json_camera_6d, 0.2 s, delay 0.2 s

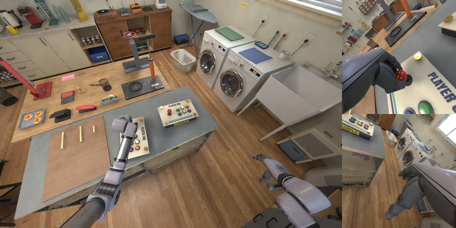R 459 290 600, 0 54 84, 20 -82 53, 96, tips 15 -12 123, 26 105 124, 5 106 125, -16 106 122, -40 102 103. L -297 78 839, -1 54 84, 28 81 -52, 26, tips 15 -26 124, 22 -69 125, 5 -67 125, -12 -41 58, -27 -39 53. Base. Head 11 57. Camera 854, 0 -54 -84
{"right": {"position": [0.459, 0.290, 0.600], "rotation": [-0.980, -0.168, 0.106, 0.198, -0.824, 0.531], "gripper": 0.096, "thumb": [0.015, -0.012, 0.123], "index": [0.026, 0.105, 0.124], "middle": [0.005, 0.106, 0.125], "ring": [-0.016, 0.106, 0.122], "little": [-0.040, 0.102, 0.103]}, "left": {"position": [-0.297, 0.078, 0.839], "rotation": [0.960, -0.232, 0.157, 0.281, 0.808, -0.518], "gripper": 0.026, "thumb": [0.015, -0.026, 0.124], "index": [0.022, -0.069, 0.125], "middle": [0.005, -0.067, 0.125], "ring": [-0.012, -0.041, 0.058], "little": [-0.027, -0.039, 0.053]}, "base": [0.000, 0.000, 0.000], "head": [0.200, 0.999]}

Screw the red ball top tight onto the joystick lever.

{"right": {"position": [0.460, 0.289, 0.599], "rotation": [-0.980, -0.167, 0.107, 0.199, -0.825, 0.530], "gripper": 0.096, "thumb": [0.015, -0.012, 0.123], "index": [0.026, 0.105, 0.124], "middle": [0.005, 0.106, 0.125], "ring": [-0.016, 0.106, 0.122], "little": [-0.040, 0.102, 0.103]}, "left": {"position": [-0.297, 0.077, 0.839], "rotation": [0.855, 0.437, -0.279, -0.519, 0.720, -0.461], "gripper": 0.011, "thumb": [0.017, -0.047, 0.118], "index": [0.022, -0.060, 0.123], "middle": [0.005, -0.058, 0.122], "ring": [-0.012, -0.042, 0.056], "little": [-0.027, -0.039, 0.051]}, "base": [0.000, 0.000, 0.000], "head": [0.197, 1.000]}
